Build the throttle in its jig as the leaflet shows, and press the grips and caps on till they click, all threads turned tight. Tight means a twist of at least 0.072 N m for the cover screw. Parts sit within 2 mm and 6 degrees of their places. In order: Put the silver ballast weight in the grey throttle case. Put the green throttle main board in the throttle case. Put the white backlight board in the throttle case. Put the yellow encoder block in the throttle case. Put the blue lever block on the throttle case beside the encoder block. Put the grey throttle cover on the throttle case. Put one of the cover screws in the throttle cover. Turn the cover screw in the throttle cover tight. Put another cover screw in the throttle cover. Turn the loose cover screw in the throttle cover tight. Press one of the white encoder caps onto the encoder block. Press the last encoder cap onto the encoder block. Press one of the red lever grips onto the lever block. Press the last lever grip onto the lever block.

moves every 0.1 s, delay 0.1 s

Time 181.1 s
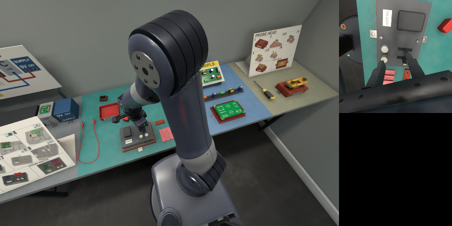C557 R461658329500600500432500573048e500531296 E483557

R461505536500475500500
R462507535500475500500
R463513535500476501500
R466519532500478501500
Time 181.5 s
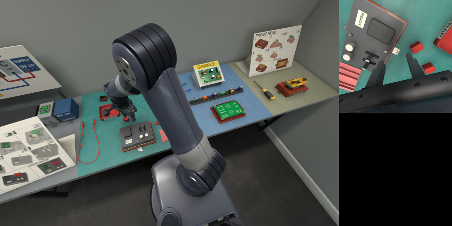C557 R443660345500600499409501542048e490539305 E483557

R475525523500484500500
R485526513501490501500
R494517506501495501500
hold
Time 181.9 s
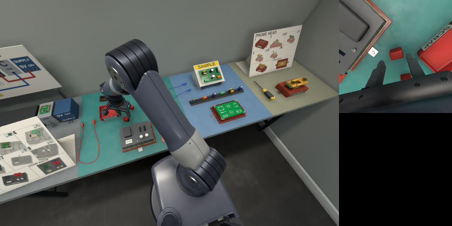C557 R434671353500600499402500522048e479551315 E483557

R501500500
hold
R501501499
R501510498500501500500
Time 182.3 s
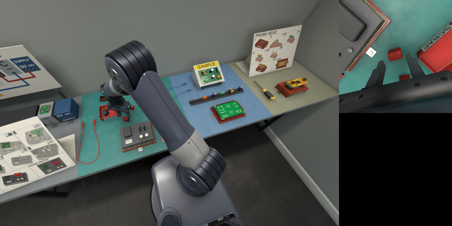C557 R433672354500600500402500521048e478552315 E483557

R500520497
R500520498
R501515499
R501507499
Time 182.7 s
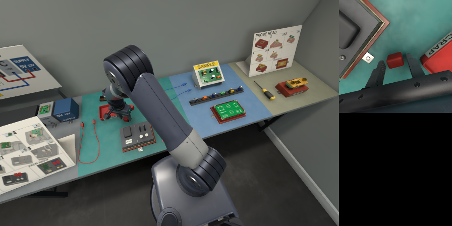C557 R433679353500600500403500522048e476556317 E483557

hold
hold
R501499500500501501460
R501499500500501501460
R502499500500500500460
